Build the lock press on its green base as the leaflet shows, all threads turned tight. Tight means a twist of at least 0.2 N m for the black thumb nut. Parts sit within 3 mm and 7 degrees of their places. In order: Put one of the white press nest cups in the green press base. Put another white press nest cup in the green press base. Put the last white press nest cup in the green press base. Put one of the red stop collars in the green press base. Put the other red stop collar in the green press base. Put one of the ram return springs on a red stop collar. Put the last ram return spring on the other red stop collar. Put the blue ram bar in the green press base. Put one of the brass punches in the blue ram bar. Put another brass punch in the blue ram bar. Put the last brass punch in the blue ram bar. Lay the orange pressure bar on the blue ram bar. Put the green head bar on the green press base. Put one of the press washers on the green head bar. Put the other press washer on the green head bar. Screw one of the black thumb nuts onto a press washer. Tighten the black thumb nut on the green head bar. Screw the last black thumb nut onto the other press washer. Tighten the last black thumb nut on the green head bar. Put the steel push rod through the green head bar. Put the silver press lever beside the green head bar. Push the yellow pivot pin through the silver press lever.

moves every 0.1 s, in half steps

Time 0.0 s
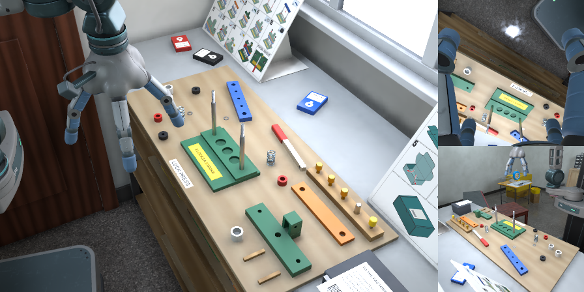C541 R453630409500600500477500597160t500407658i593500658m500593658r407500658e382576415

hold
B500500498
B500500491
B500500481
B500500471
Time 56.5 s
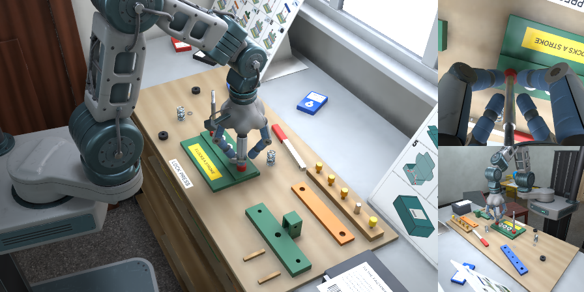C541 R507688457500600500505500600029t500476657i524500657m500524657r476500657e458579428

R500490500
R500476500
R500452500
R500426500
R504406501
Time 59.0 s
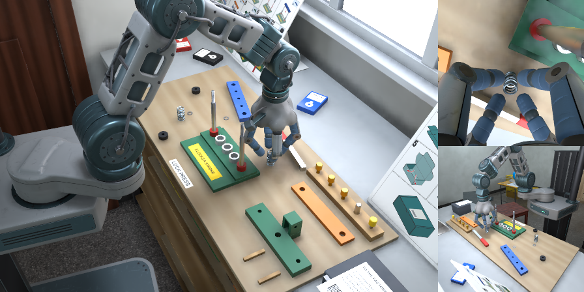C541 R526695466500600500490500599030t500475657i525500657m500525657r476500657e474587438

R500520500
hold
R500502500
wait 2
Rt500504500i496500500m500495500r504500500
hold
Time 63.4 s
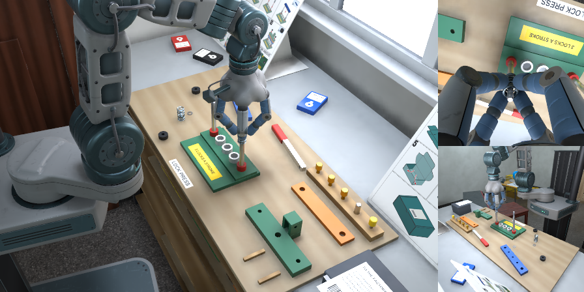C541 R507671457500600499505501600015t500482657i517500656m500516657r483500657e450576424

R500548500
R500548500
R500548500
R499546499
R500540500
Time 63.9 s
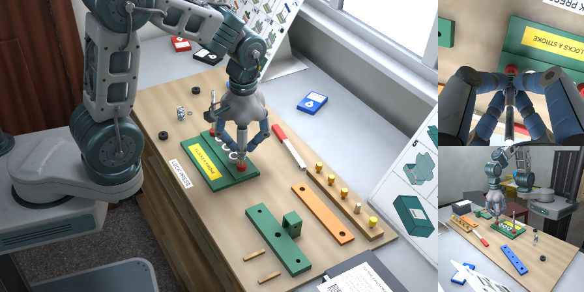C541 R507684457500600499505501600015t500482657i517500656m500516657r483500657e455578427

R500530500
R500520500
hold
hold
R500500500
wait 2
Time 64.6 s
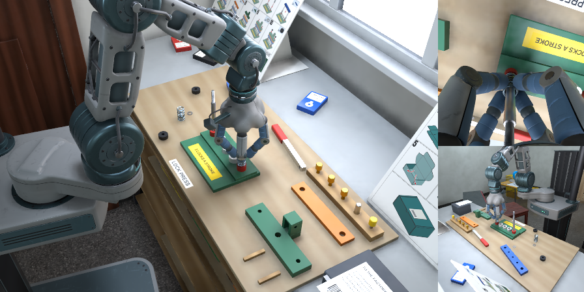C541 R507687457500600499505501600016t500482657i517500657m500517658r482500657e458578428

Rt500505498i494500497m500492496r507500497
Rt500501500i499500500m500501500r499500500
Rt500498500i502500500m500502500r498500500
Rt500496500i504500500m500504500r496500500
Rt500494500i506500500m500507500r495500500
Rt500495500i506500500m500507500r495500500
Rm500504499
hold
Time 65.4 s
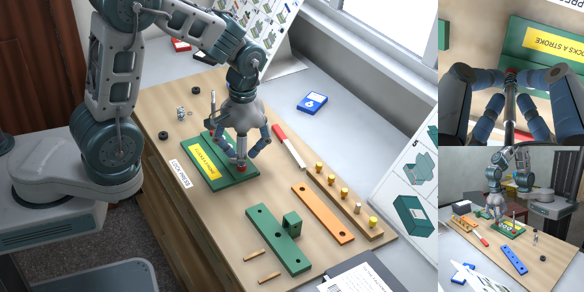C541 R507687457500600499505501600030t500475657i525500657m500525657r475500657e457578428

hold
R500498500
R500488500
R500472500
R500446500
R500416500
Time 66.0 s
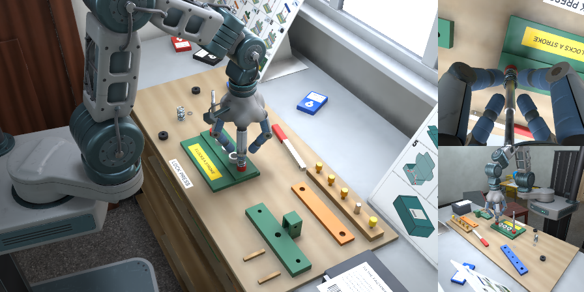C541 R507682457501600499505501600031t500475657i525500657m500525657r475500657e454577426

R496394504
R492384512
R479392532
R460412558
R440442583
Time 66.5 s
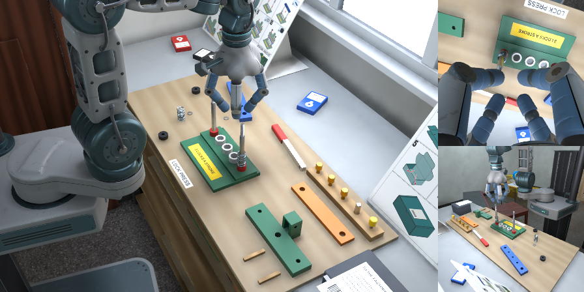C541 R503655463501600500505500600031t500475657i525500657m500525657r475500657e444576423

R431474597
R427502601500498503500
R427520601
R429536598
R432550592
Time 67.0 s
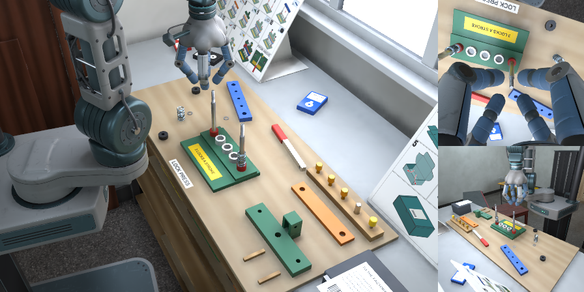C541 R484655488500600499504501600031t500475657i525500657m500525657r475500657e443576432

R437560589
R437566586503498500500
R441574579
R448580569
R465584550
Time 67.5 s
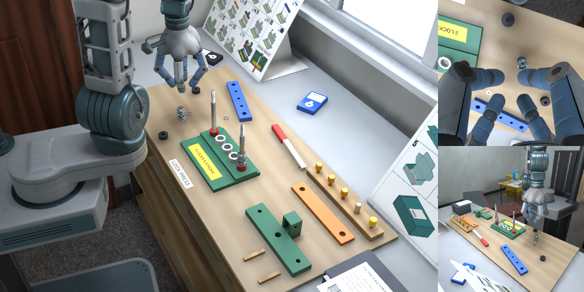C541 R469673510500600499503501600031t500475657i525500657m500525657r475500657e445577450

R483580525
R495568506
R500548500
R501526499
R503510500
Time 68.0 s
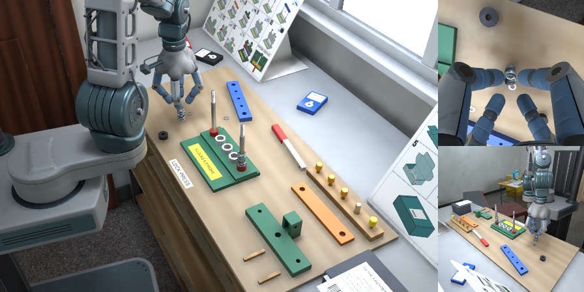C541 R466688513500600500503500600031t500475657i525500657m500525657r475500657e447579460

hold
R501500499
hold
hold
hold
R500510500
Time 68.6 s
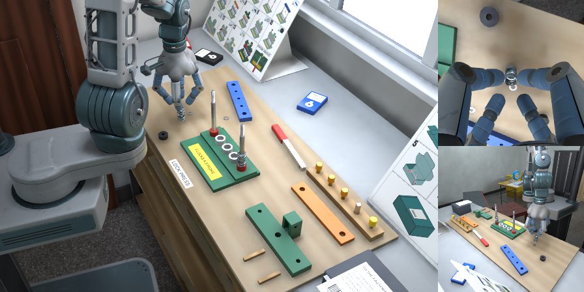C541 R466689513500600500503500600031t500475657i525500657m500525657r475500657e447579460

R500520500
R499528501
R499530501500498500500
R500526500
R500518500500500500500
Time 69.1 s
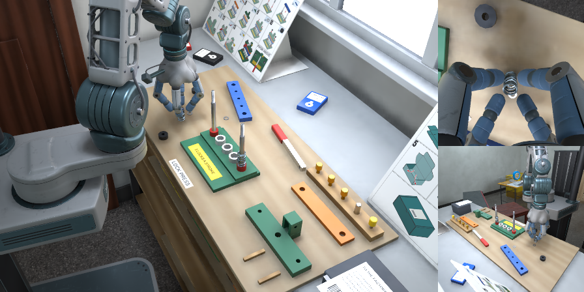C541 R466695513500600500502500600031t500475657i525500657m500525657r475500657e449580464

R501510499
R500504500
hold
hold
Rt500504500i496500500m500496500r505500500
hold
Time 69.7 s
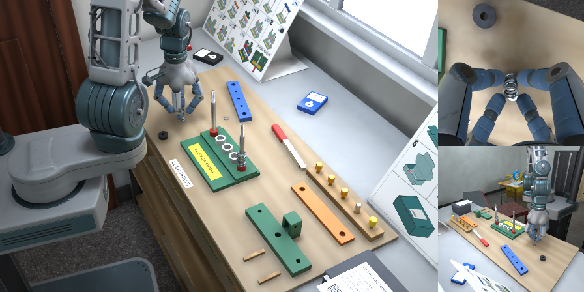C541 R466697513500600500503500600027t500477657i523500657m500523657r477500657e449581465

Rt500504500r505500500
Rt500505500i496500500m500496500r505500500
Rr505500500
Rt500505500i496500501m500496501r505500500
Rt500499500i499500501m500496501r501500500
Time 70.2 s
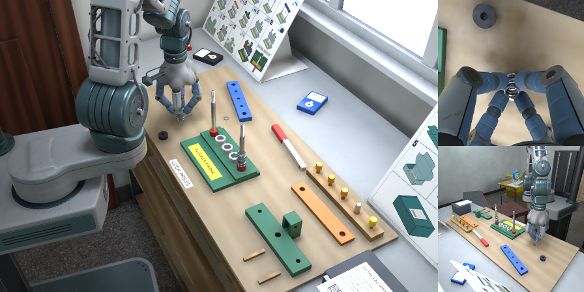C541 R466697513500600500503500600018t500482658i520500658m500519658r483500658e449581465

Rt500503498i495500498m500496498r505500497
Rt500507496i490500494m500490494r511500494
Rt500510495i485500492m500486492r516500492
R500492500r515500492
R501478499m500487493
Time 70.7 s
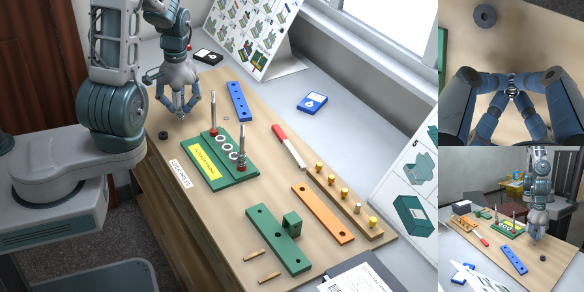C541 R466696513500600500503500600015t500483656i518500657m500518657r484500657e449581465

R504456496e497492465
R508432491r514500493
R520414481
R531408472
R543410458
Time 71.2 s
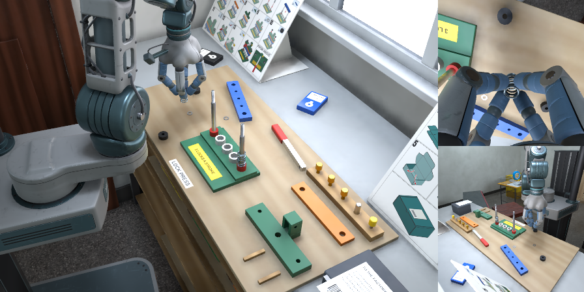C541 R471676509500600500503500600015t500483656i518500657m500517657r484500657e447577451

R552412450499502501500
R554414447
R554416447
R553420448499502499500
R553424451
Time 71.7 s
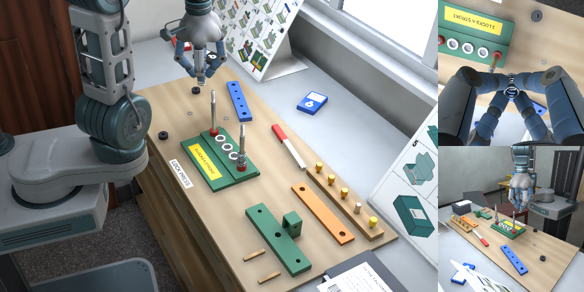C541 R485654495500600500504500600015t500483656i518500657m500517657r484500657e445576437

R542450460
R528494472499502501500
R516526485
R507532495
R501522499
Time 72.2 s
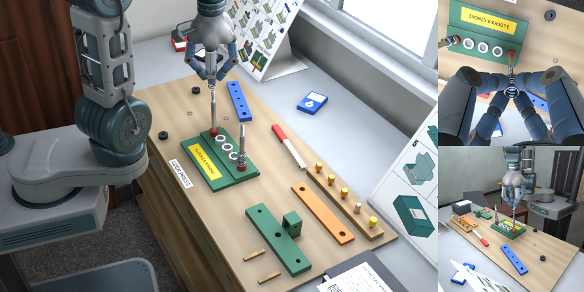C541 R490655490499600500505500600015t500483656i518500657m500517657r484500657e446576435

hold
hold
hold
R500506500
R500514500
R501524499
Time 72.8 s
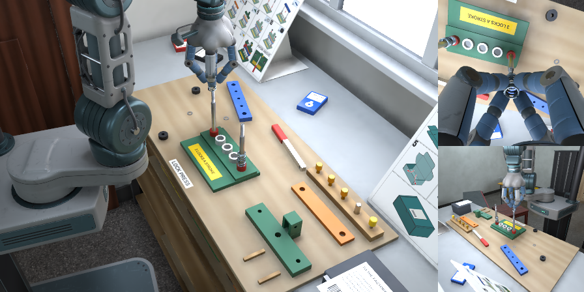C541 R490657490500600500505500600015t500483656i518500657m500517657r484500657e446576435

R501530499
R500540500
R500546500
R500550500t500508497i486499492r514499493
R500550500
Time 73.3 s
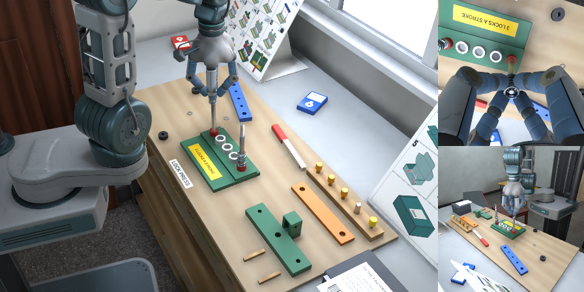C541 R490667490500600500505500600015t500483657i518500657m500517657r484500657e448576438

R500550500
R499550499
R500548500
R500548500
R500546500
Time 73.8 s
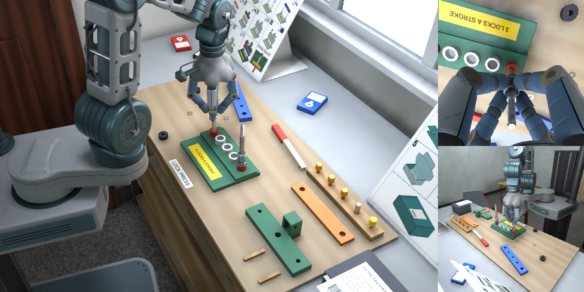C541 R490680490500600500505500600015t500483657i518500656m500517657r484500657e452577442

R500540500
R499530499
R499520499
R500510500
hold
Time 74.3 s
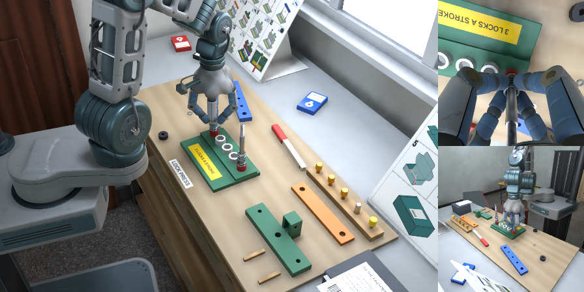C541 R490688490500600500505500600015t500483657i518500656m500517657r484500657e455578445

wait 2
Rt500504498i493499497m500493497r507499497
Rt500501500i500500501m500501500r500500501
Rt500498500i502500500m500502500r498500500
Rt500496500i504500500m500504500r496500500
Rt500489500i511500499m500510500r488500499
Rt500478500i523500500m500522500r477500499
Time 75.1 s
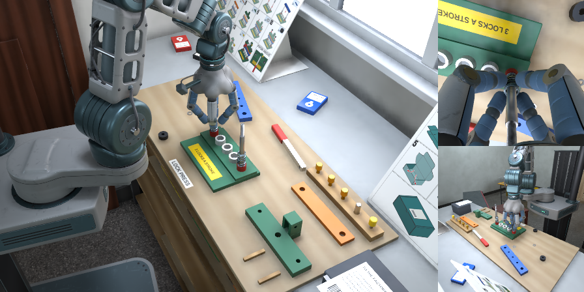C541 R490688490500600500505500600026t500478657i523500657m500523657r479500658e455578445

Rt500478500i522500500m500522500r476500500
Rt500484500m500516500
Ri507500500
hold
hold
hold
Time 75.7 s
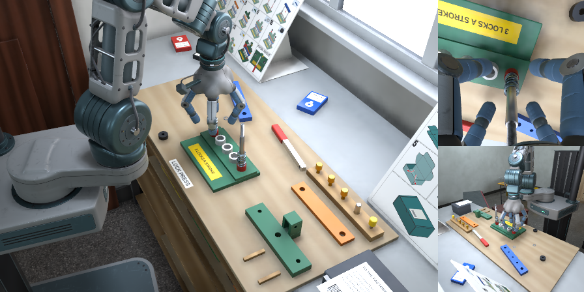C541 R490688490500600500505500600071t500455657i545500657m500545657r455500658e455578445

hold
R500498500
R500490500
R500474500
R500450500
R500422500
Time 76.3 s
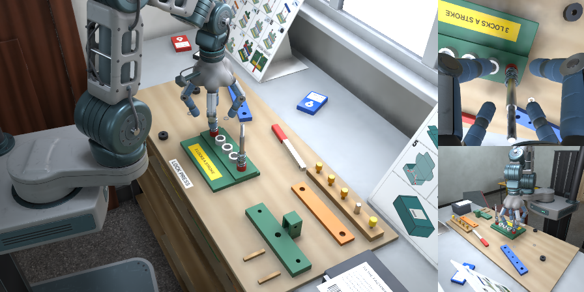C541 R490680490500600500505500600071t500455657i545500657m500545657r455500658e452578443

R502400504
R505388510500504500500
R513406531500512500500
R524442563500522500500
R535488589499530501500
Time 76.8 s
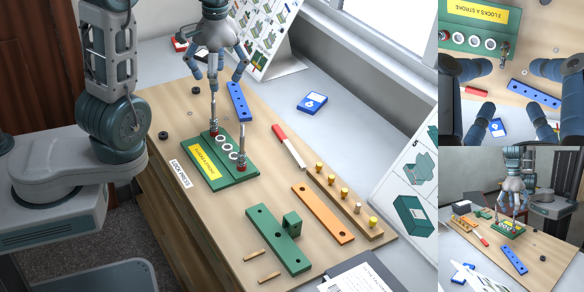C541 R494658499500600501516499599071t500455657i545500657m500545657r455500658e449576441

R540526596499534501500
R540548596500536500500
R538554595501536499500
R538556595501534499500
R537560590501532499500
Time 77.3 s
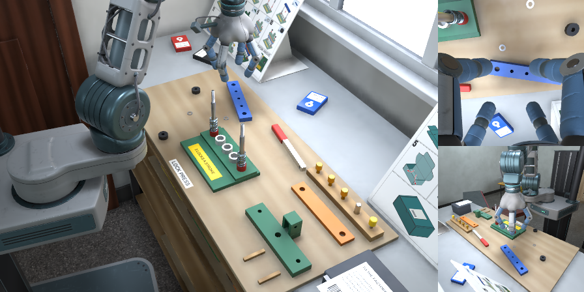C541 R504670523499600500545501589071t500455657i545500657m500545657r455500658e460584466

R533570576501528499500
R522584556501520499500
R513588531501512499500
R505582513
R503566503501502499500
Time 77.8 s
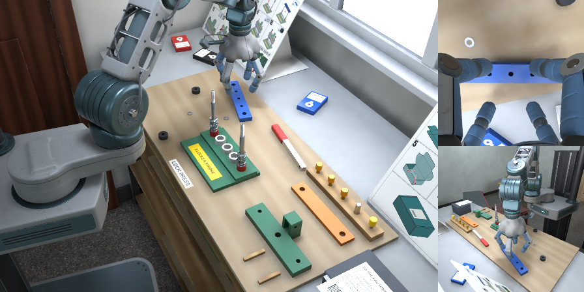C541 R508690533500600500556501583071t500455657i545500657m500545657r455500658e468594481

R500546500
R499526499
hold
R501502499
hold
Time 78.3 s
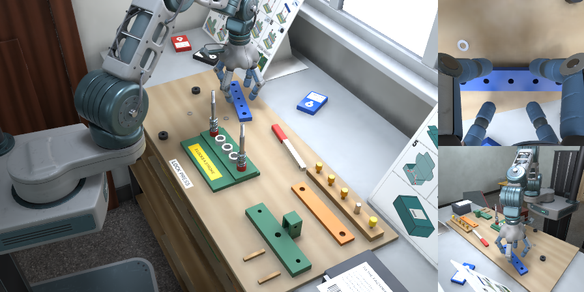C541 R508695533500600500556500583071t500455657i545500657m500545657r455500658e469596482

hold
R500514500
R500528500
R500534500
R499528499
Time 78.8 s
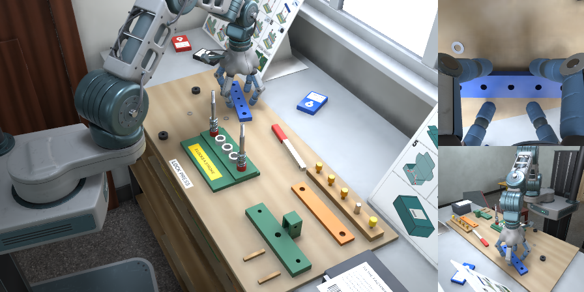C541 R508701533500600500556500583071t500455657i545500657m500545657r455500658e470598484

R499516499
hold
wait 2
Rt500505500i496500500m500495500r505500500
hold
Rt500505500i496500500r505500500
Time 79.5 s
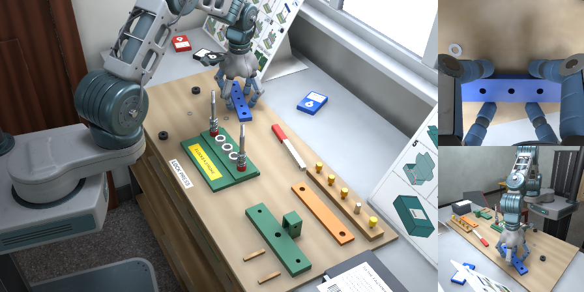C541 R508702533500600500556500583064t500458657i543500657m500542657r458500658e470599484

Rt500505500i496500500m500495500r505500500
Rt500505500i496500500r505500500
Rt500505500i496500500m500495500r505500500
Rt500501500i496500500m500501500r502500500
Rt500499500i496500501m500501500r500500499
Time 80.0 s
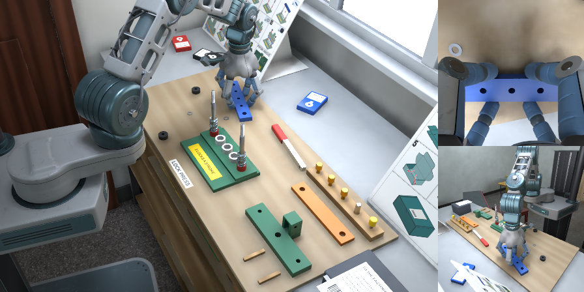C541 R508702533500600500556500583056t500463658i537500657m500538658r463500658e470599484

Rt500505499i495500499m500493499r508500498
Rt500513495i484500494m500480493r520500493
Rt500520492i474500488m500470487r530500487
Rt500521491i472500487m500470486r531500486
R500490500m500471487
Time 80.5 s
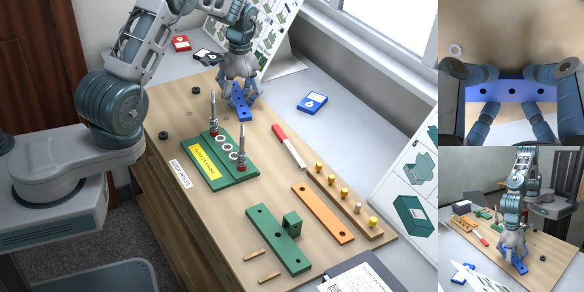C541 R508702533500600500556500583049t500466656i534500657m500535657r465500657e470599484

R500476500t500519492
R500452500e492486482
R498426496
R498406482500498500500
R496398466500496500500
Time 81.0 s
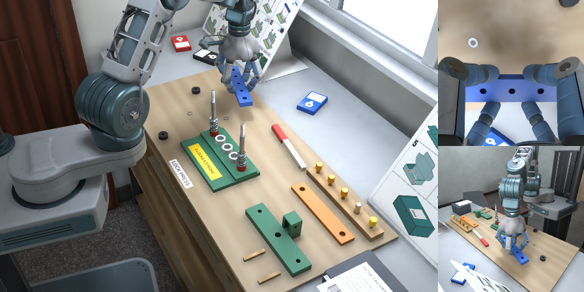C541 R507685531500600500555500583049t500466656i534500657m500535657r465500657e467594479

R492406444500492500500
R488422421499490501500
R487436407499488501500
R486446400499486501500
R485450397499486501500
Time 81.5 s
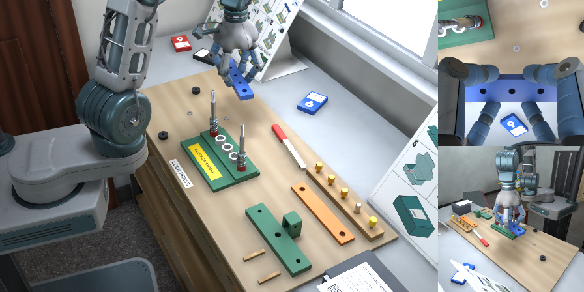C541 R504667509500600500547500589049t500466656i534500657m500535657r465500657e460582459

R484452396499486501500
R484454396499486501500
R484454396499484501500
R485454397499486501500
R486456403500486500500
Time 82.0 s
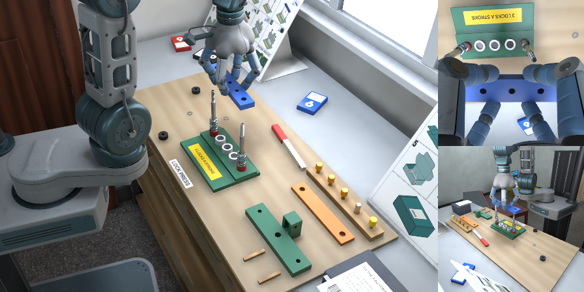C541 R500656483500600500535500594049t500466656i534500657m500535657r465500657e449576437

R488478421499488501500
R492514449
R498536476499498501500
R500534492
R498520496
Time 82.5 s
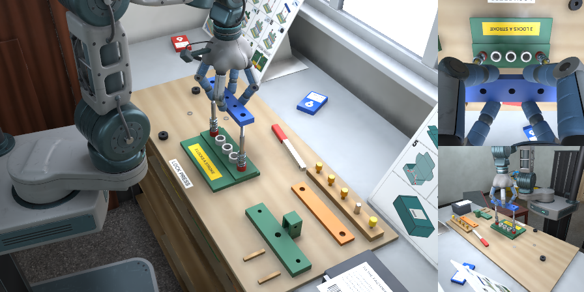C541 R499660473500600500531500595049t500466656i534500656m500535657r465500657e445576429

hold
hold
hold
R500504500t500518493m499471487
R500512500m499471487
R500522500m499471487
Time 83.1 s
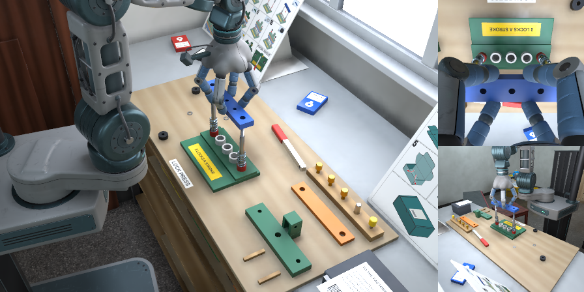C541 R499662473500600500531500595049t500466656i534500657m500535657r465500657e446576429

R500530500m499471487
R500540500m499471487
R500546500m499471487
R499550499m498471487
R500550500m498471487
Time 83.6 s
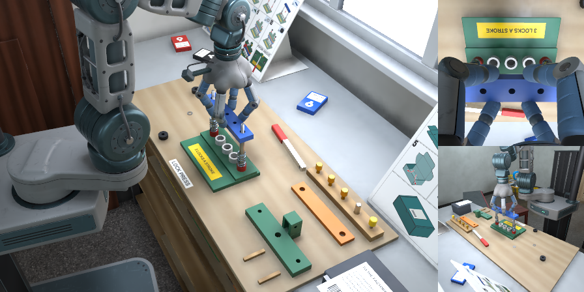C541 R499673473499600500531500595049t500466656i534500657m500535657r465500657e449576432

R500548500m498471487
R500542500m498471487
R499530499m498471487
R499520499m498471487
Rm498471487
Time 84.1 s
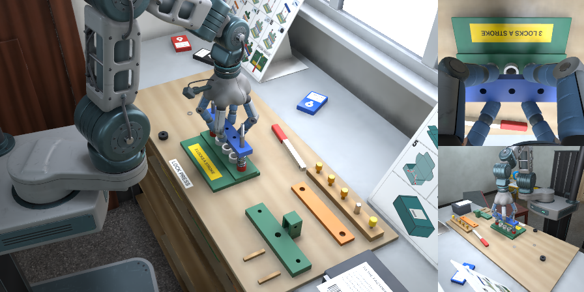C541 R499683473499600500531500595049t500466656i534500656m500535657r465500657e453577435

R500502500m498471487
Rm498471487
Rm498471487
Rm498471487
Rt500509497i486500495m499485495r516500495
Rt500499500i501500500m500501500r500500501
Rt500498500i502500500m500502500r498500500
Rt500496500i504500500m500504500r496500500
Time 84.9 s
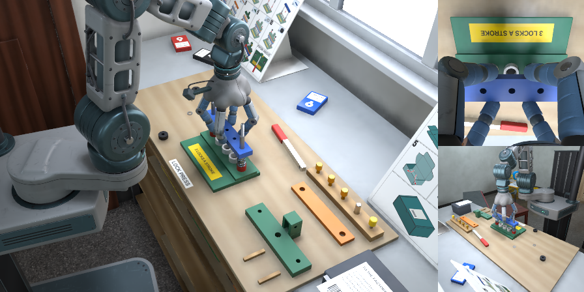C541 R499683473500600500531500595054t500464657i536500657m500537657r463500658e453577435

Rt500494500i506500500m500506500r494500499
Rt500493500i507500500m500506500r493500499
Rt500496501i504500501r496500500
Rm500502500
hold
hold
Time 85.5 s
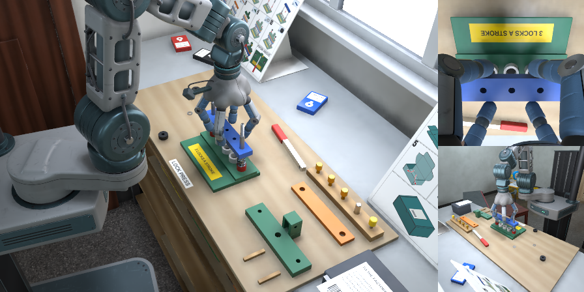C541 R499683473500600500531500595068t500457658i543500658m500543657r456500657e453577435

R500494500
R500484500
R500472500
R500464500
R500466500
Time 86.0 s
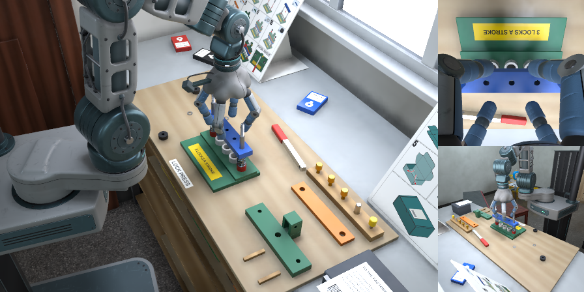C541 R499677473500600500531500595067t500457658i543500658m500543657r457500657e451577433

R500476500
R500486500
hold
hold
hold
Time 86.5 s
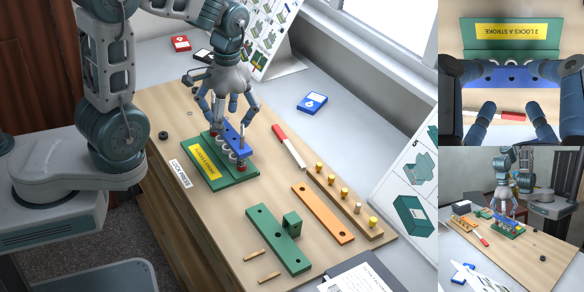C541 R499674473500600500531500595067t500457658i543500658m500543657r457500657e449576432

R503482500t500512500i487500500m500489500r512500500e501498490
R510464501t500513500
R534452504t500513500i487500500m500488500r512500500
R564456510t500512500i488500500m500488500r512500500
R593486511t500506500i494500500m500489500r510500500
